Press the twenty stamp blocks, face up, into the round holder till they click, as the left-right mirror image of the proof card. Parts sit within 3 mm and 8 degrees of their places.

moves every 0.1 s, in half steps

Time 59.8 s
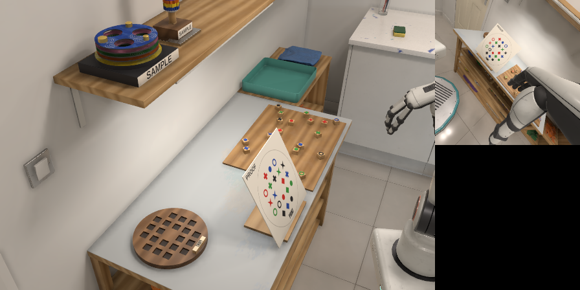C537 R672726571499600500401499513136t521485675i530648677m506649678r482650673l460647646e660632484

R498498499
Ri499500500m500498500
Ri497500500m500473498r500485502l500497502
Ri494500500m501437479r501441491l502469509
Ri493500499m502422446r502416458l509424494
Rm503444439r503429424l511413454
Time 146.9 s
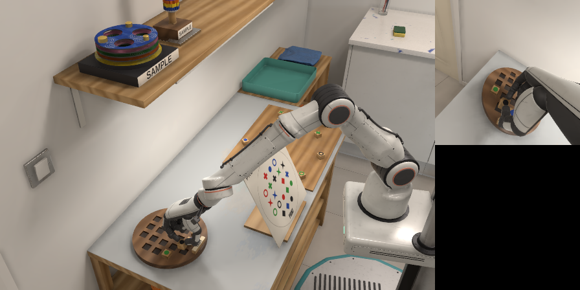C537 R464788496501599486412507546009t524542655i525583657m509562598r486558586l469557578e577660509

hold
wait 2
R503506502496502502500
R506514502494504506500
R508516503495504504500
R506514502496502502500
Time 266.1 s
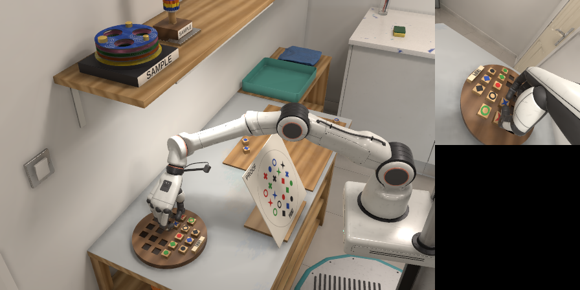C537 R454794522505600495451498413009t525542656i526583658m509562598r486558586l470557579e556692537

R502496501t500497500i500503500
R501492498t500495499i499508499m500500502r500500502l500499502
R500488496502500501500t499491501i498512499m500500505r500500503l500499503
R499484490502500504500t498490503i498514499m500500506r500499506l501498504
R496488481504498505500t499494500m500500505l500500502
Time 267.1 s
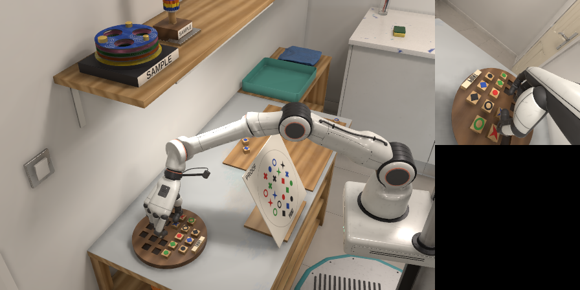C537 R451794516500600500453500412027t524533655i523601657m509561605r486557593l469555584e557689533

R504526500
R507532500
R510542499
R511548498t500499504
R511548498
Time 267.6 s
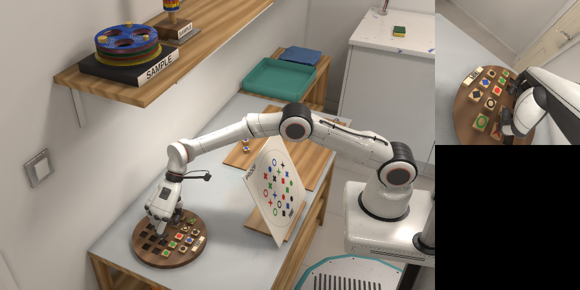C537 R452796517499600502453501412025t523535649i523601657m509561605r486557593l469555584e556690533

Rt500498507
Rt500497507
Rt501497508
R507540497t501496509
R502510497t501496510
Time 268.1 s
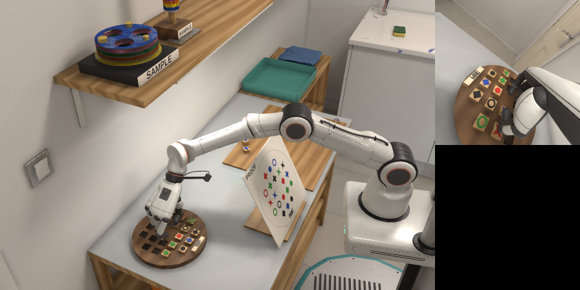C537 R452796516500600503453503412025t523535650i523601657m509561605r486557593l469555584e556689532

R500480500493500500500t501495510
R506470523494506501500t501495508
R518468552494512501500t501495504
R529468581496518502500t500501497
R535472601497522501500t500503494
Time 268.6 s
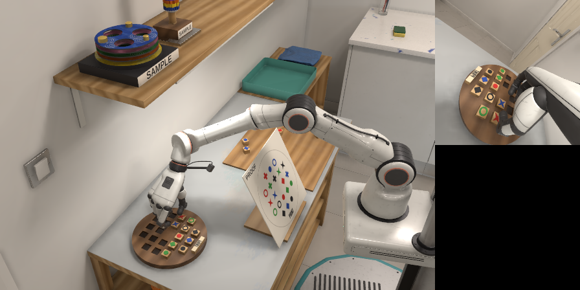C537 R455789526500600501446501416030t524529660i523601657m509561605r486557593l469555584e561682537

R541478610497524501500
R545484615500526500500
R548484617501526498500
R549486615501526498500
R552488615501528498500
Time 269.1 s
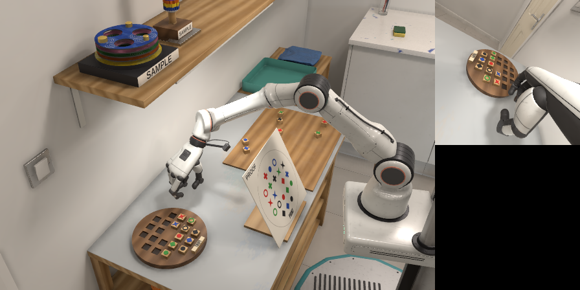C537 R467785557499600499427499432027t524532655i523601657m509561605r486557593l469555584e572671548

R555490614501528498500
R557490611501528498500
R559492607503528499500
R563492609503528499500
R565494606501528498500
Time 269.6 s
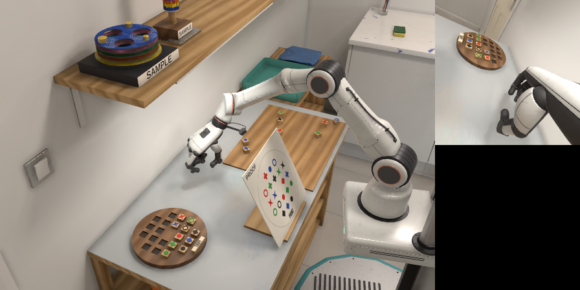C537 R483782588499600499411499455027t524532655i523601657m509561605r486557593l469555584e583664558

R569496604501530498500
R571494603501530498500
R574494600503528499500
R577498598503530499500
R580498597501530498500
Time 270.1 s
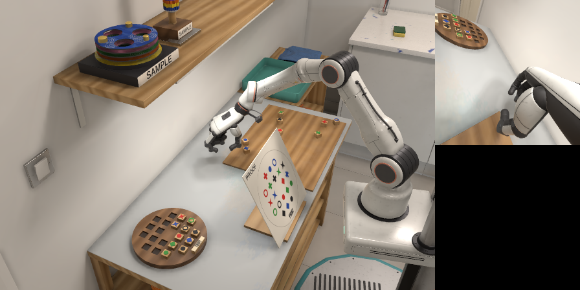C537 R502781617499600499402499482027t524532655i523601657m509561605r486557593l469555584e595660566

R581498593501530498500
R585500590501530498500
R588500585501528498500
R592502586503530499500
R593504581503530499500
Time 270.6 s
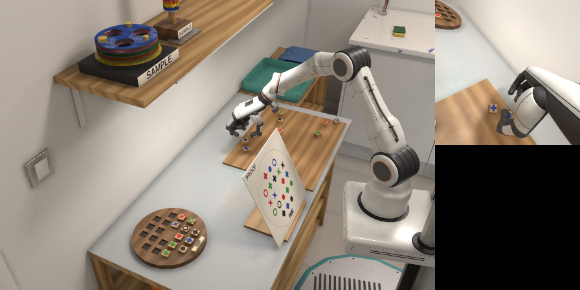C537 R526782642499600499401499511027t524532655i523601657m509561605r486557593l469555584e606659572

R595506578501528498500
R597506575501528498500
R599510568501528498500
R597512563501528498500
R590516553502524497500
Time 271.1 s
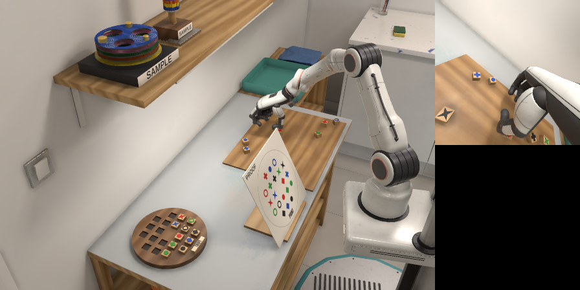C537 R553785663499600499407499538027t524532655i523601657m509561605r486557593l469555584e616659577

R577516543502520497500
R560518532501516498500
R545518522501510498500
R528518511503506499500
R512514503
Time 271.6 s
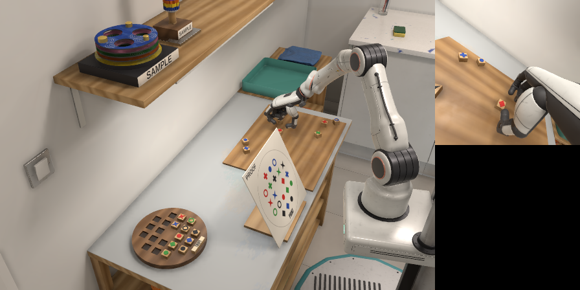C537 R568790671499600499413499550027t524532655i523601657m509561605r486557593l469555584e621661581

hold
R501500498501500498500
hold
hold
hold
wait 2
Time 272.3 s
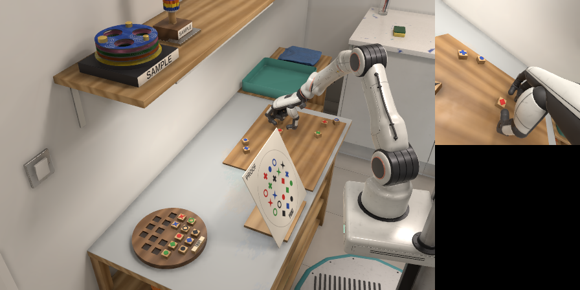C537 R569791671500600500413500550027t524532655i523601657m509561605r486557593l469555584e621661581

R498498496
hold
hold
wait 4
R496506500t500503500i500496500
R493516500
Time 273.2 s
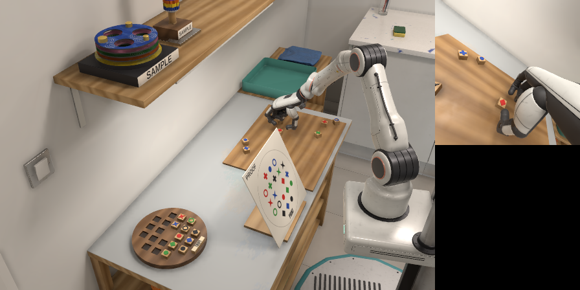C537 R568792671500600500413500550027t523533655i523600657m509561605r486557593l469555584e621662582

R493520500i500495500
R496516500t501504500i501494500
R497512498t501505500i501494500
R498506499i501494500
Rt500503500i500494500
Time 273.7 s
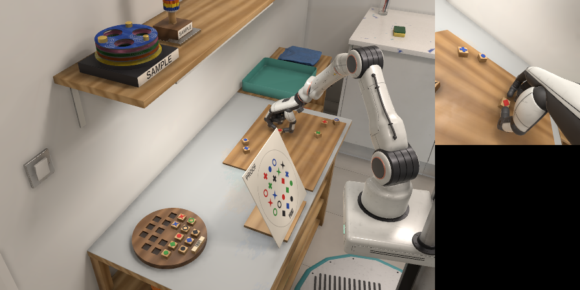C537 R567796671500600500413500550016t524539655i525591657m509561605r486557593l469555584e620664584

R501498498t500502500i500494500
Rt500503500i501494500
Rt500503500i501494500
Rt500504500i501494500
Rt500504499i500494499
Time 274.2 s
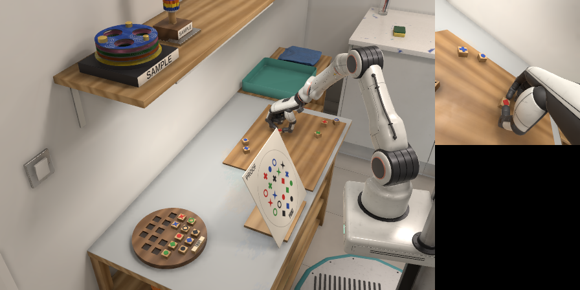C537 R567796671500600500413500550009t524543655i526584658m509561605r486557593l469555584e620664584

Rt500502498i500497498m500500499r500500499l501500499
Rm500500496r500501497l501501497
Rm500500495r500500496l501501496
Rm500500495r500500496
R501492498m500500496r500501496l500501497
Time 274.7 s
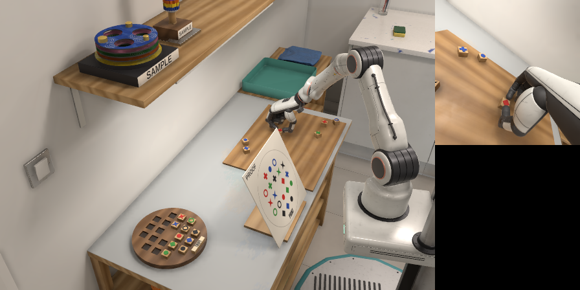C537 R567796671500600500413500550009t524542655i525583657m509561600r486557590l470556581e620664584

R501484498
R501472498
R501468498
R501468498
R501474498m500501499r500501499l501500499
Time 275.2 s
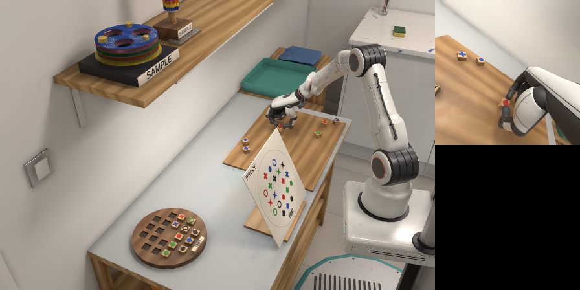C537 R567790671500600500413500550009t524542655i525583657m509561598r486558587l469557579e621661581

hold
R499496497
hold
hold
R490492486
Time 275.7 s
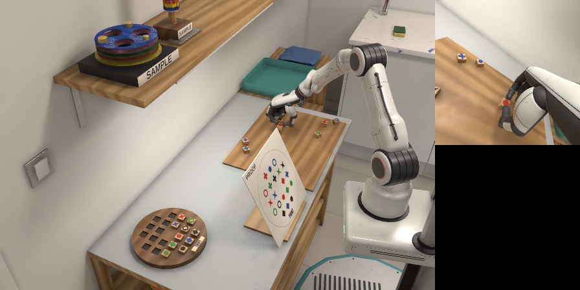C537 R566788671500600500413500550010t524542655i525583657m509562597r486559586l470557578e621660580

R477486473
R458478458498500499500
R441476448
R421472437497498501500
R409472427
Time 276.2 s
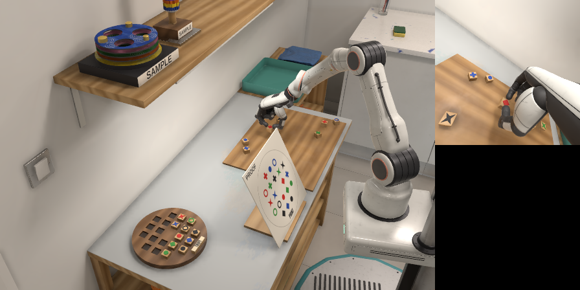C537 R550782658500600498413501549010t524542655i525583657m509562597r486559586l470557578e616655573

R403474421497498501500
R406478420
R407480419497500501500
R407480416497500501500
R407484412497498501500
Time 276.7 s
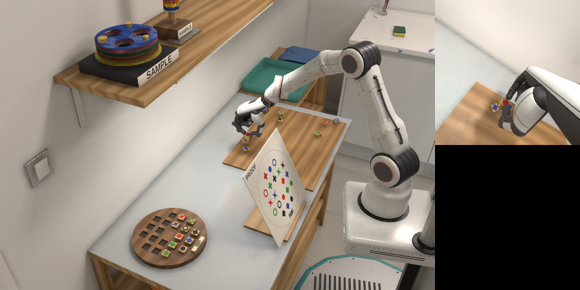C537 R524777635501600496413502549010t524542655i525583657m509562597r486559586l470557578e607651561

R413486410496498502500
R415486407
R417488408497500501500
R417490404497500501500
R421492401496500502500
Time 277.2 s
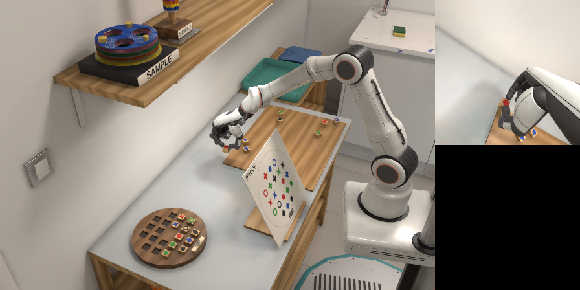C537 R501775610501600494413504548010t524542655i525583657m509562597r486559586l470557578e600650551

R426494400
R426496397496500502500
R428498394
R431498393496500502500
R434500393496498502500
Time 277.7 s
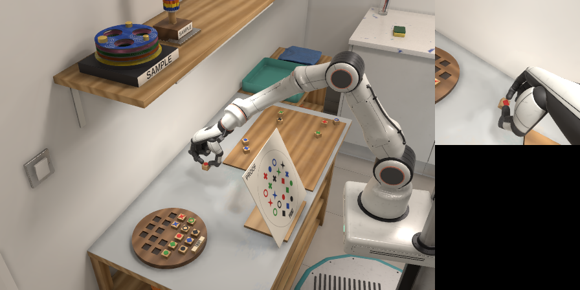C537 R480775581500600492412504548010t524542655i525583657m509562597r486559586l470557578e592651542

R438502393
R437504391497500501500
R440506387497500501500
R443508389496500502500
R445508386496500502500
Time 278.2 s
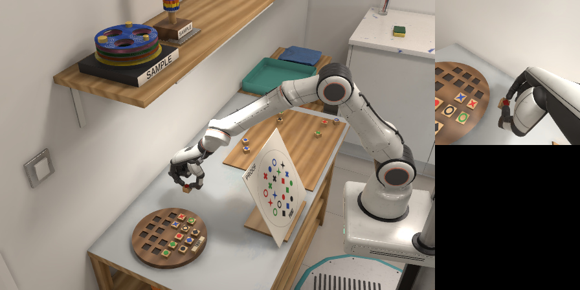C537 R463777550501599490412505547010t524542655i525583657m509562597r486559586l470557578e582655532

R448510385496500502500
R450510389
R453514389496498502500
R456516391
R465518403497500501500
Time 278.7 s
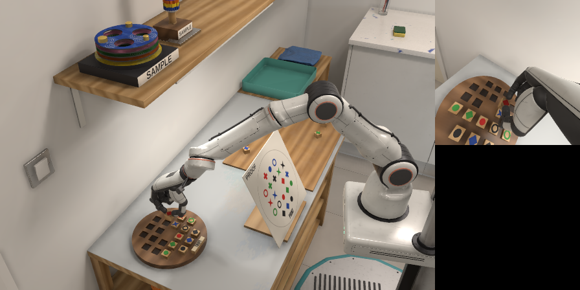C537 R450781520501599488412506547010t524542655i525583657m509562597r486559586l470557578e573663520

R470518417
R478518438
R483518453
R491516473
R499512487
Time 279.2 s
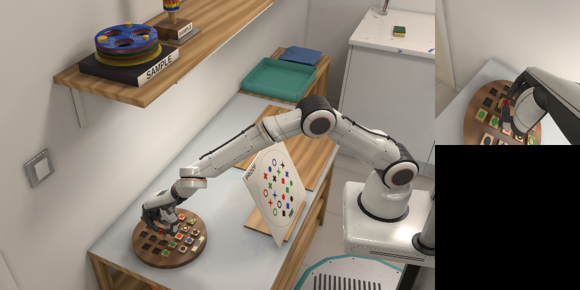C537 R445787506501599488412506547010t524542655i525583657m509562597r486559586l470557578e567671513

R499504497
hold
R502498501497500501500
R503498502
hold
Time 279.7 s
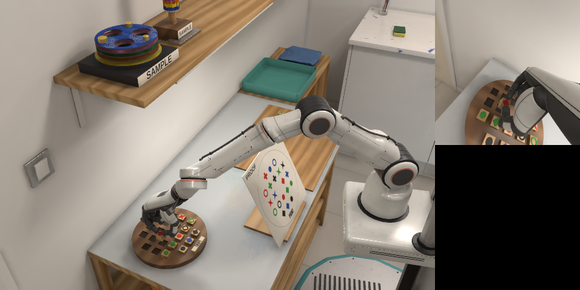C537 R445787505500599487412507547010t524542655i525583657m509562597r486559586l470557578e566671513

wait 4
R502498504
hold
hold
R503496502
hold
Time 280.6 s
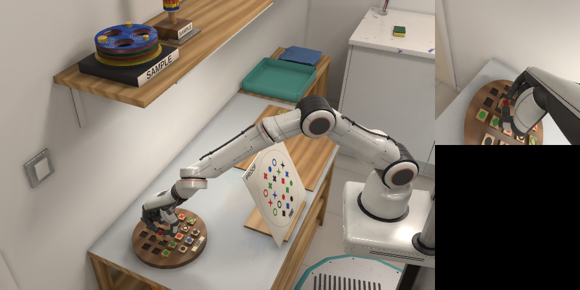C537 R445787506500599486412507547010t524542655i525583657m509562597r486559586l470557578e566671513

hold
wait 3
R504506500
R507516500
R507520500
R504518500499500502500
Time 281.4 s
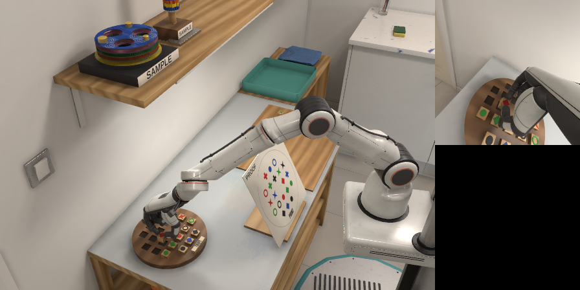C537 R445790506500599486412507547010t524542655i525583657m509562597r486559586l470557578e566672513

R503514499
R502510501
R501506503
R501508506502500501500
R503506499512500503500
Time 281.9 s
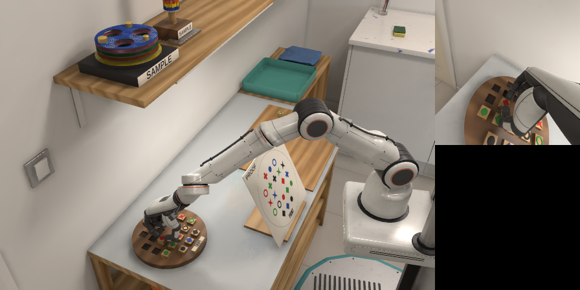C537 R445794506500599487412506547010t524542655i525583657m509562597r486559586l470557578e565673513

R504504493520500506500
R503500492516500505500
R502498497
hold
hold
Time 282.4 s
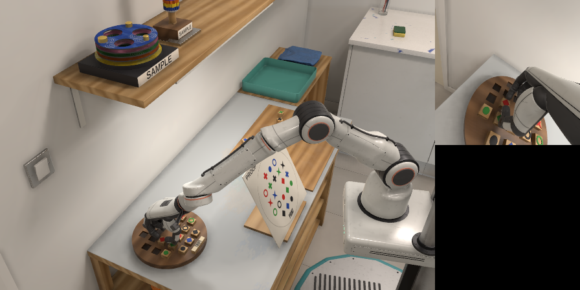C537 R445795505497600496412499547010t524542655i525583657m509562597r486559586l470557578e565674509

hold
Rt500501500i500499499
R502496501t500499500i500499500
Ri500501500
Rt500498500i500502500
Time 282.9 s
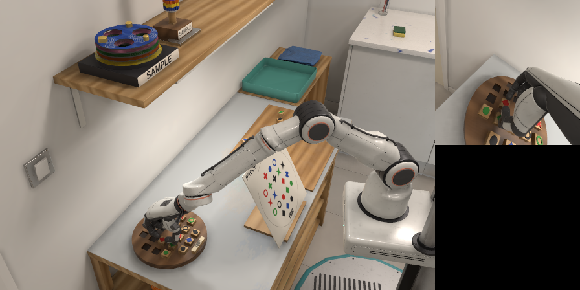C537 R445795505497600496412499547010t524541655i525583657m509562597r486559586l470557578e565673509

R503494502t500497500i499507500m500500502r500500502l500499501
R502492501t499492501i498512500m500500503r500500503l500498503
R498488503t498489503i498515499l501498504
R494486506501500498500t499493501m500500503r500500503
R484488511504500498500t500499499m499499505r500500503l500500503
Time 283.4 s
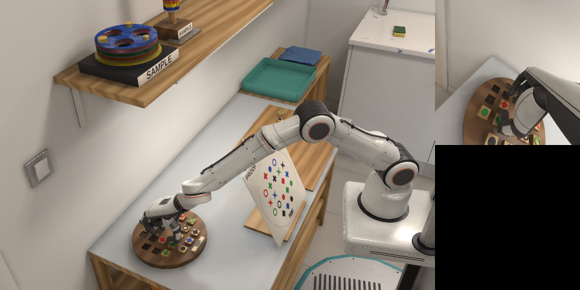C537 R445793506497600497412499547029t523531657i524599656m509562600r486559590l470555582e565673510

R474492514504500498500l500500502
R476500515504500498500m500500503r500499502l500500502
R480504513504500498500r500499502
R491514506m500500501
R501520503
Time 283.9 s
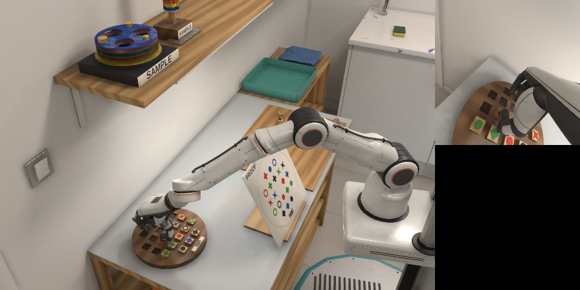C537 R439794509500600500412500547027t523533655i523600656m509562605r486558593l470555584e561680510

R504524500
R506532502
R511542502t501500502
R512548503
R509548504t502499505
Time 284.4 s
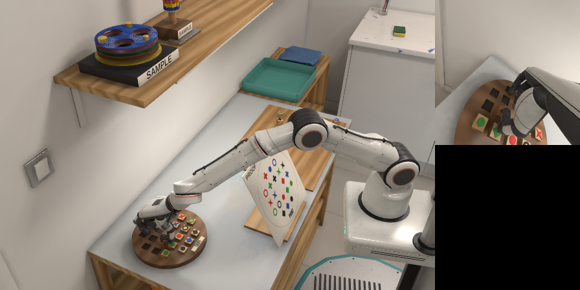C537 R440796508500600499411501546025t522535650i523600656m509562605r486558593l470555584e561680510

hold
Rt502497507
Rt502497508
R506540506t502496509
R501510506
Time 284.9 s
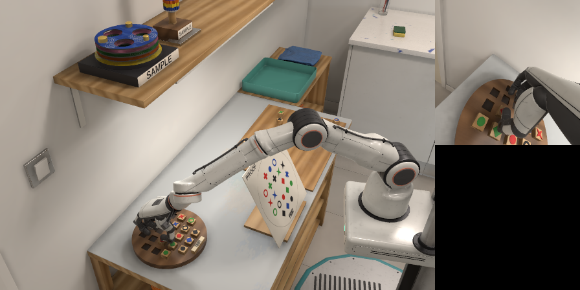C537 R440796508501600498411502546024t523535651i523600656m509562605r486558593l470555584e560681510

R499480509t502494510
R507468526505498503500
R522464547502492504500
R536464573501488503500t499501497
R546470594499486502500t499503495
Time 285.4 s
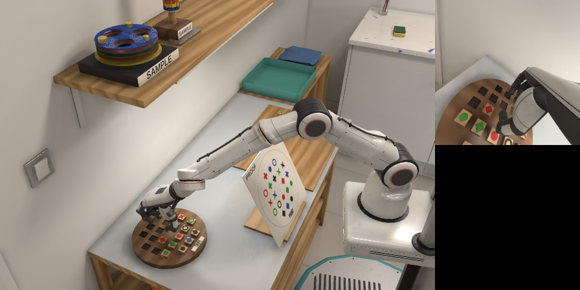C537 R443789518500600500409500542030t524530660i523600656m509561605r486558593l470555584e565672515

R552476607500484500500t499503495
R553480610500482500500
R549484601500484500500
R545488589500486500500
R542490579499488497500
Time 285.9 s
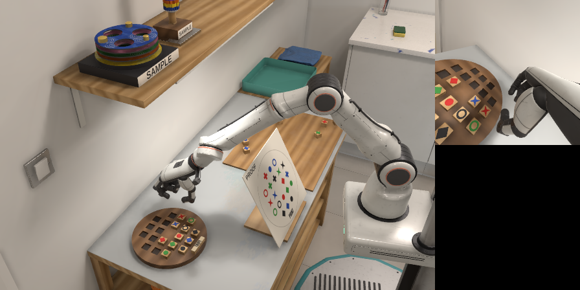C537 R456784545499600500404499527027t524533655i523600656m509562605r486558593l470555584e575661529

R537492572499488497500
R534494565500488500500
R536494562500488500500
R537494564500488500500
R541494569500488500500
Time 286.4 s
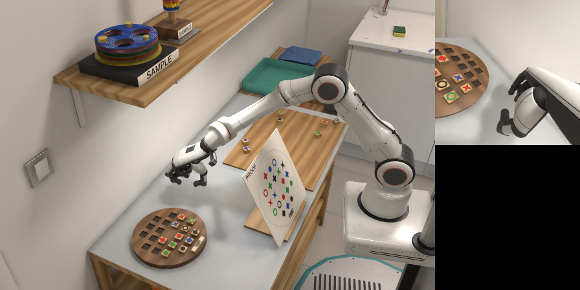C537 R466782564499600500401499516027t524533655i523600656m509561605r486558593l470555584e581658538

R543494573500488500500
R551496583499486497500
R559498593499482497500
R566498600500480500500
R570498602500480500500
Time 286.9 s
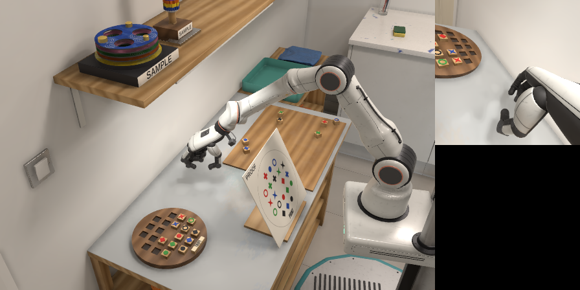C537 R481781588499600500400499501027t524533655i523600656m509561605r486558593l470555584e587657550

R574500603501480498500
R576502599501480498500
R579504596499482497500
R584506595499482497500
R586510589501480498500
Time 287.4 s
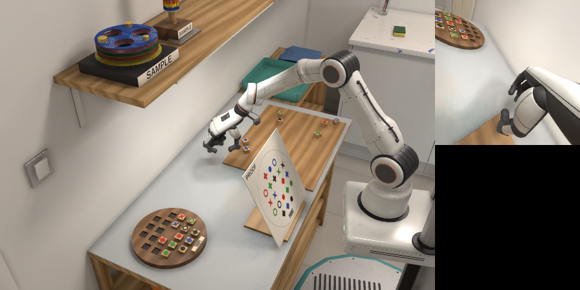C537 R501782615499600500401499483027t524533655i523600656m509561605r486558593l470555584e594660565

R588512585501480498500
R583516575499484497500
R572518561499486497500
R559520545501488498500
R547522530501492498500
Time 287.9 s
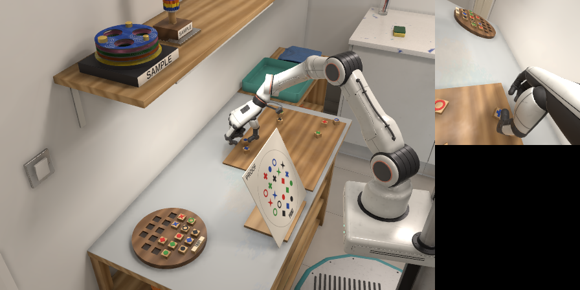C537 R522787634499600500405499468027t524533655i523600656m509561605r486558593l470555584e600666577

R531520518
R516516508501498498500
R506510502501498498500
hold
hold
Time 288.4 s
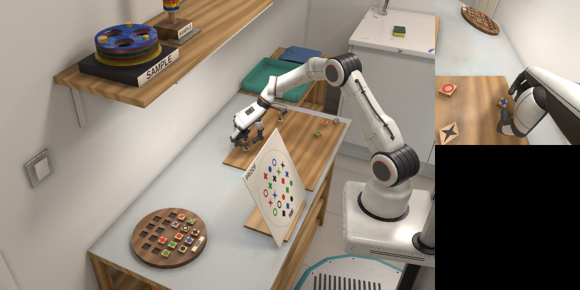C537 R527791637500600500406500466027t524533655i523600656m509561605r486558593l470555584e601669580

hold
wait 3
R500498496
R502498494
hold
hold
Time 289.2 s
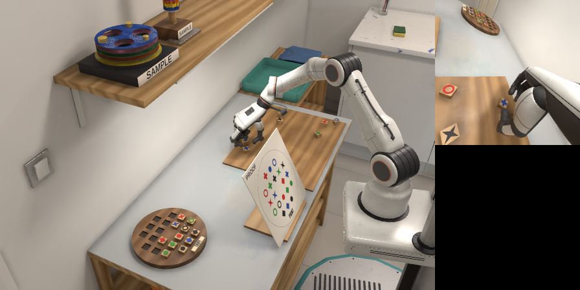C537 R526791637500600500406500466027t524533655i523600656m509561605r486558593l470555584e601668580

hold
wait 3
R494506498t500503500i500496501
R489516498500502500500
R491520496i500495500
R494518498t501505500i501494500
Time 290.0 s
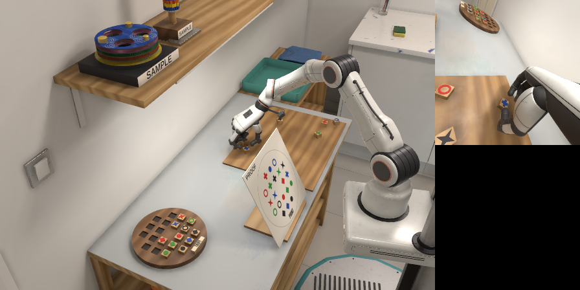C537 R524795637500600500406500467022t523536655i524596657m509561605r486558593l470555584e600670581

R497510498i501494500
R499506497i501495500
R501502498t500502500i500494500
Rt500502500i500494500
Rt500503500i500494500
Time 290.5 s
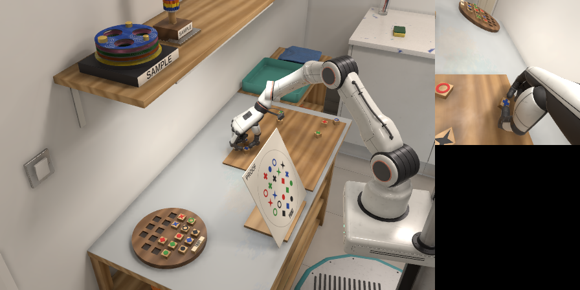C537 R524796637500600500406500466012t524541655i525588657m509561605r486558593l470555584e599672581

Rt500503500i501494500
Rt500504500i501494500
Rt500504499i501494499
Rt500501499i500498498
Rt500502498i500497497m500501497r500500497l501501498
